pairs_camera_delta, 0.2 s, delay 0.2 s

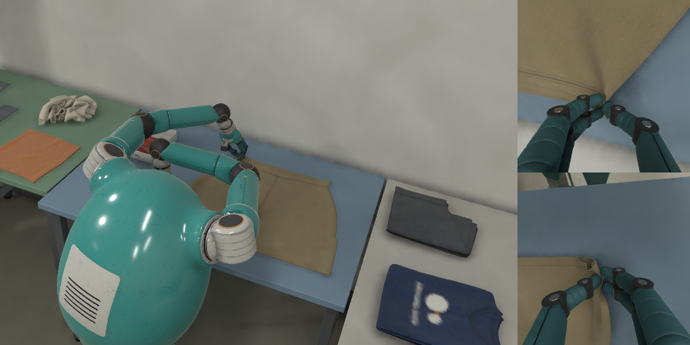R -323 121 1891, -4 83 55, -94 -21 25, 0, tips 0 -11 145, 12 2 147, -12 3 146. L -79 -71 2192, 25 62 74, -90 -12 41, 0, tips 0 6 146, 12 -9 147, -12 -7 147. Base. Camera 2093, 9 -80 -60

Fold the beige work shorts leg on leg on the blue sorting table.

R: position x=+8 y=-18 z=-15 rotation rx=-1.4 ry=+0.1 rz=-0.3 thumb thumb_x=+0 thumb_y=+14 thumb_z=-7 index index_x=+0 index_y=-13 index_z=-7 middle middle_x=+0 middle_y=-11 middle_z=-6 | L: position x=+4 y=-9 z=-8 rotation rx=+2.1 ry=-0.5 rz=+0.3 thumb thumb_x=+0 thumb_y=-10 thumb_z=-5 index index_x=+0 index_y=+7 index_z=-3 middle middle_x=+0 middle_y=+8 middle_z=-4
